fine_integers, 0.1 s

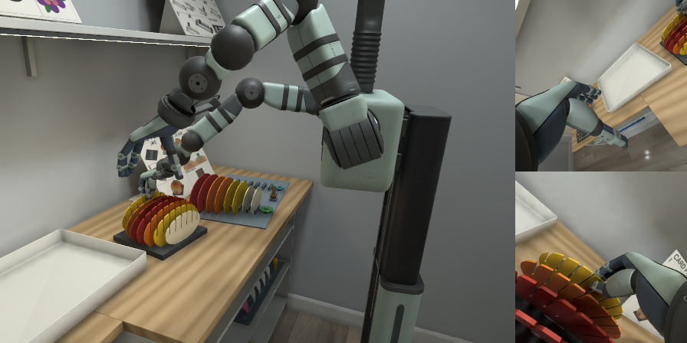R 685 -87 132, 15 6 -99, 94 -33 13, 0, tips 13 34 104, 20 45 105, 6 45 105, -9 36 47. L 440 351 385, 0 0 -100, -100 0 0, 81, tips 13 10 103, 18 -89 104, 3 -89 105, -11 -90 102. Base. Camera 142 951 607, 16 -94 -31, -98 -18 4
68533,-8690,13192,25149,17950,2497,0,1306,3440,10413,1992,4505,10548,592,4494,10530,-896,3604,4669,43958,35071,38511,22202,-22199,-1,8060,1264,1028,10332,1774,-8900,10427,338,-8949,10526,-1054,-9013,10208,0,0,0

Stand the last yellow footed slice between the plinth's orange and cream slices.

68566,-8868,13196,25150,17948,2487,0,1486,4955,9819,1804,3697,10228,501,3779,10195,-898,3607,4662,43991,35078,38492,22208,-22207,-11,8060,1264,1028,10332,1774,-8900,10427,338,-8949,10526,-1054,-9013,10208,-2,-15,-5
